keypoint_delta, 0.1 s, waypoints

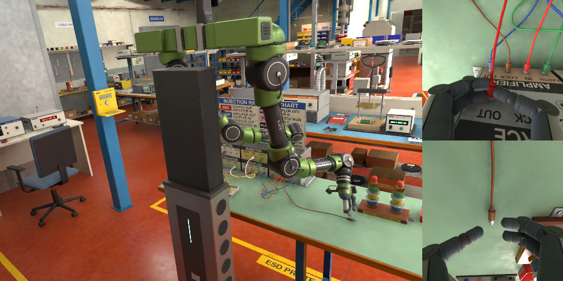R 568 798 1139, 24 96 -14, 53 0 85, 27, tips 0 -23 130, 12 21 131, -12 22 131. L 388 715 1499, 22 97 7, -72 11 69, 4, tips 0 9 126, 12 -12 131, -12 -12 132. Base. Camera 838, -3 33 94, 100 9 0

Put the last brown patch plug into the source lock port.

R500500500t500499500i500500500m500500500 L510497513503499497497500503t500481485i500518487m500520486 B500500500
